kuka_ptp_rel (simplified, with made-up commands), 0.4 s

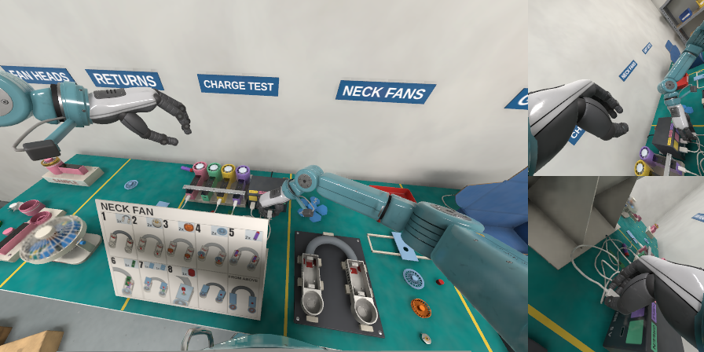R joints 60 23 -75 79 81 -51 -41, 480 -21 52, 3 2 -100, 10 99 2, 12, tips 15 34 124, 22 60 125, 4 61 125. L joints 104 75 -86 121 112 -33 -14, 460 183 401, 29 -41 -87, -50 70 -50, 21, tips 15 -29 124, 21 -65 126, 4 -65 125. Torso joints 351. Base. Head 0 46. Camera 134 0 608, 70 0 -72, 0 -100 0

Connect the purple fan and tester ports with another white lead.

R: PTP_REL {A1 0.10, A2 -0.11, A3 0.24, A4 -0.80, A5 0.24, A6 0.00, A7 -0.31}
R: GRIP(0.0)
L: PTP_REL {A1 -0.14, A2 0.02, A3 0.20, A4 -0.23, A5 0.87, A6 -0.11, A7 -0.83}
